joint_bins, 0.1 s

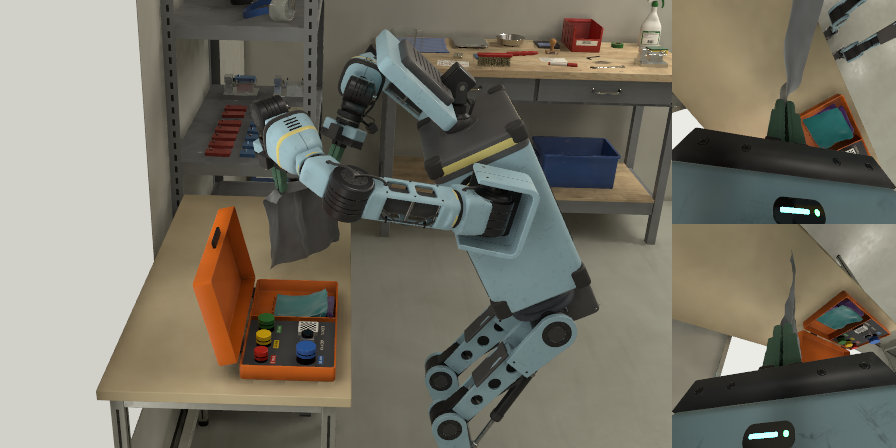R joints 151 33 -94 121 -78 73 41, 431 -54 248, 33 25 -91, -73 68 -8, 2. L joints 129 20 -77 74 -71 101 -74, 546 71 245, -11 -23 -97, -73 68 -8, 2. Torso joints 393. Base. Camera 379 2057 1052, 1 -91 -41, -100 -3 3

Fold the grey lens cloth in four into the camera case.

124 131 125 128 123 126 125 5 126 124 126 123 124 125 125 4 128 128 128 128
